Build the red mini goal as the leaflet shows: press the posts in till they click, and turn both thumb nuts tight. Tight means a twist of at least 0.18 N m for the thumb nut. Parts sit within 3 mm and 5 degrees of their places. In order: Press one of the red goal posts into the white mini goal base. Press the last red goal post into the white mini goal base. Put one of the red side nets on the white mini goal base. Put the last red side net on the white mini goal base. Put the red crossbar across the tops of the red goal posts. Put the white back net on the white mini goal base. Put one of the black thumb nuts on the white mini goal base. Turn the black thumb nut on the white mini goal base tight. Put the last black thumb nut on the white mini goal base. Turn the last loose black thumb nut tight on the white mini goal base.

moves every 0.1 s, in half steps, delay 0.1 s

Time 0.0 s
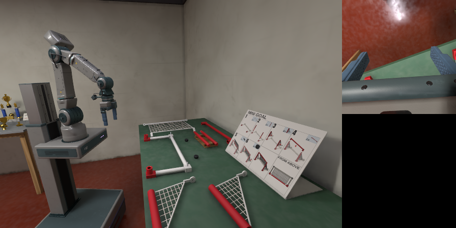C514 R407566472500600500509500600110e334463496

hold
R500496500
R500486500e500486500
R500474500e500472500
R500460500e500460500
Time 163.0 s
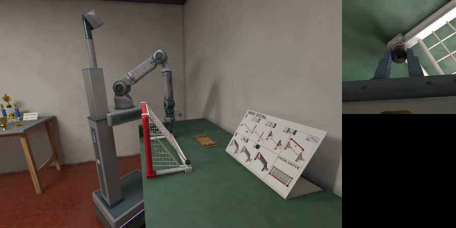C514 R495613543500600500456500410025e483468553

R502502499500568500500
hold
hold
hold
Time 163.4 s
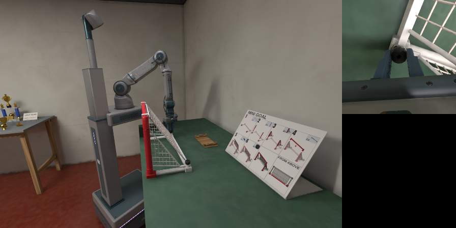C514 R495613543500600500419500441025e483468557

R502502499500502500514
R502502499500502500511
R502502499500500500500
hold
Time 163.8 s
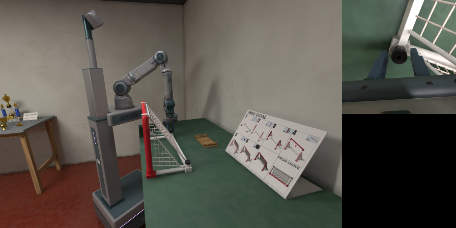C514 R496614543500600500419500442036e483469557

R500500500500476500500
R500498500500432500500
R500498500500398500500
R498500501500386500500
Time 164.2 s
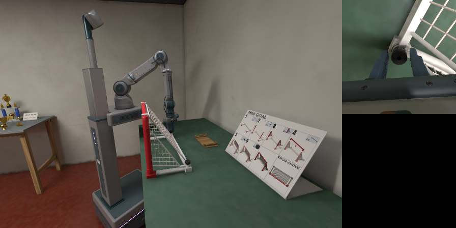C514 R496614542500600500433499426036e483469556

R498500501500384500500
R500500500502384499500
R500498500502384499500
R500500500500386500500
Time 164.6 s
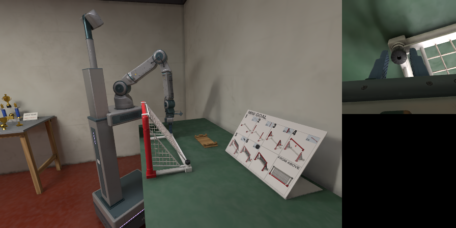C514 R496614543500600500509500400036e482468550

R500500500500386500500
R500500500501386502500
R499498498501386502500
R500498500500384500500
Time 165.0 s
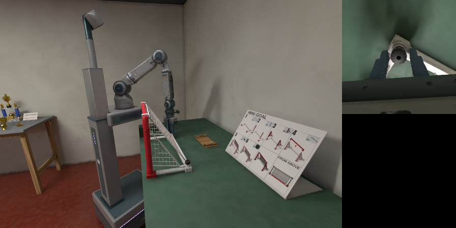C514 R496614543500600500579500439036e482468547

R500500500500384500500
R500500500500386500500
R500500500500386500500
R500500500500386500500
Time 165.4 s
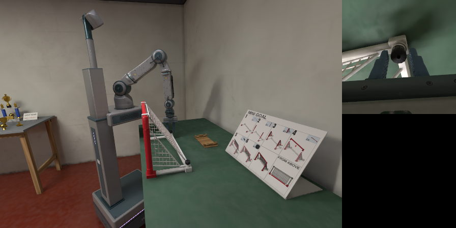C514 R496614542500600500599500517036e482468546

R500500500501386502500
R500500500501386502500
R500500500500386500500
R500500500500384500500
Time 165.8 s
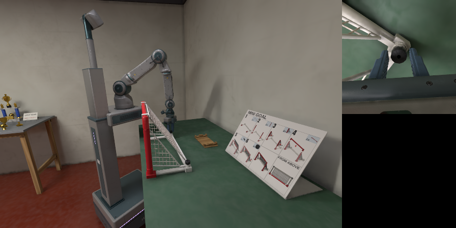C514 R496614543500600500554500584036e481468543

R498498501500384500500
R499498498500386500500
R500500500500386500500e496502475
R500500500500386500500
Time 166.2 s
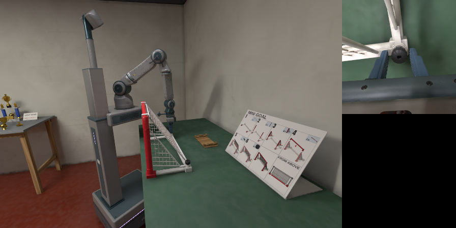C514 R496613543500600500475500597036e481467542

R502500499500386500500
R500500500501384502500
R500500500500384500500
R499500498500386500500
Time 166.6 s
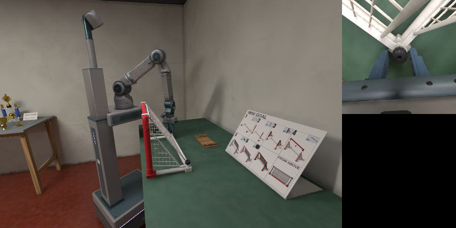C514 R496613543500600500412500547036e480468534

R498500501500386500500
R500500500500386500500
R502498499500384500500
R501498502501384502500e491510459
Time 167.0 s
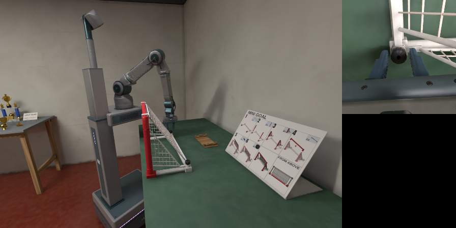C514 R496613543500600500405500467036e478470526

R501500502501384502500
R499500498500384500500
R500500500500384500500e493508478
R500498500500384500500
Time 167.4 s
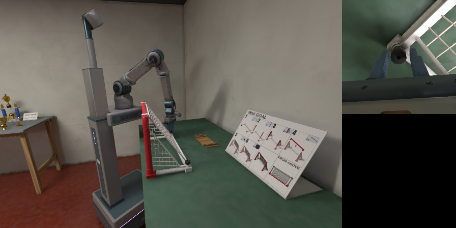C514 R496613542500600500460500408036e477472520

R500500500501386502500
R500500500501384502500
R500500503501408502500e496506485
R500500500502452499500
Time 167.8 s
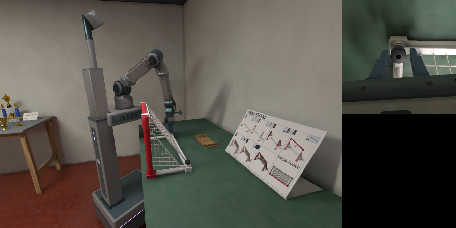C514 R496613543500600499540500408036e475473516

hold
R500500500500500500500
R500500500500502500463
R500500500
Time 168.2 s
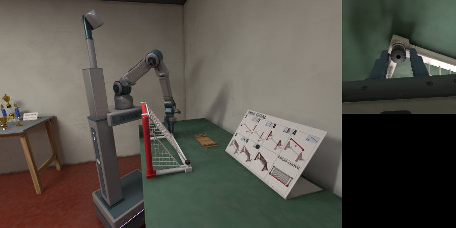C514 R496613543500600500559500419036e475473515

R500500500500500500500
hold
R502500499500524500500
R500500500500568500500e502496506
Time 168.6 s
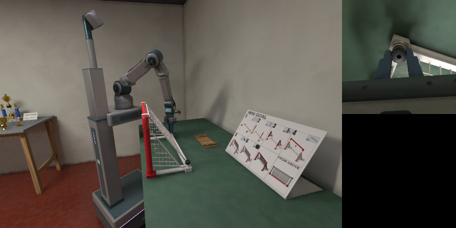C514 R496613543500600500559500419024e475473515

R502500499500604500500
R502500499500616500500e503494513
R502500499498616501500
R502500499500616500500e505494516
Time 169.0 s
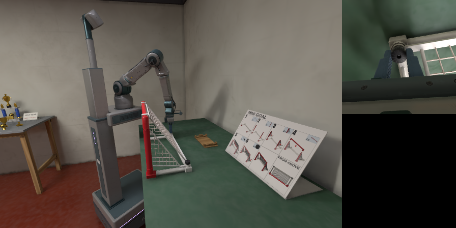C514 R496613543500600500501500400024e476472517

R502500499499616498500
R502500499497616500500e506492523
R502500499497616500500
R500500497499616498500
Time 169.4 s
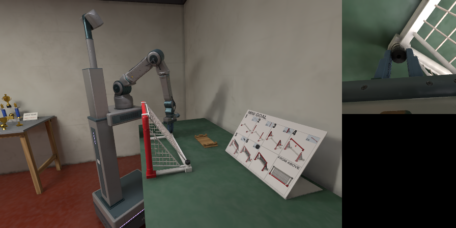C514 R496613543500600500427500432024e477471521

R500500497498616501500
R500500497498616501500e510490538
R500500497497616500500
R499500498497616500500
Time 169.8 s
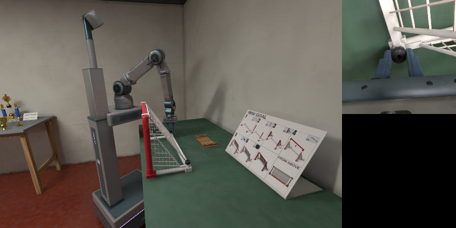C514 R496613543500600501400500507024e479469529

R499500498498616501500
R499498498498616501500
R499498498498616501500
R499500498498616501500
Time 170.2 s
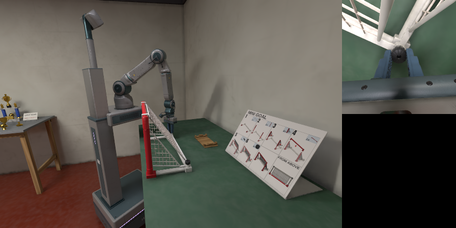C514 R496613543500600500438500579024e480468538

R499498498498616501500
R499498498500614500500
R499498498500614500500
R499498498498614501500
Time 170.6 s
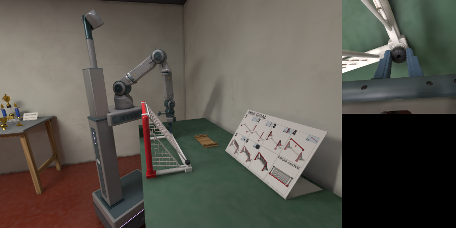C514 R496613543500600500516500599024e481467542

R500498500498616501500
R500498500498616501500
R500498500498614501500
R500498500498614501500
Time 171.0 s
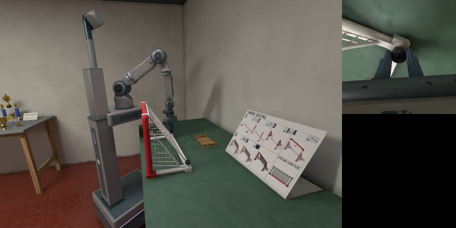C514 R496613543500600500584500555024e481467544

R500498500498614501500
R500498500498614501500
R500498500498614501500
R500498500498616501500
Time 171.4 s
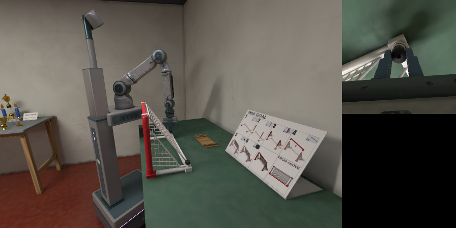C514 R496613543500600500597500476024e482467546

R500498500498616501500
R500498500500614500500e500500510
R500498500500614500500e500500510
R500498500498614501500
